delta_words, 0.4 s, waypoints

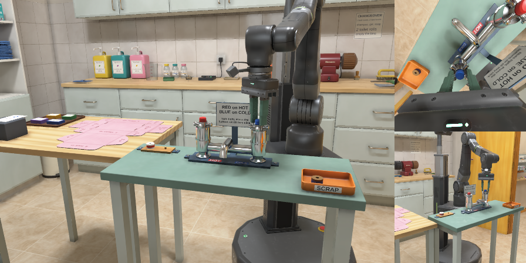R 172 220 888, 0 100 0, -46 0 89, 31. Camera 1175, -1 27 96, 100 3 0

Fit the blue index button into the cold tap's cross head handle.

R right 2 up 18 tipaway 0
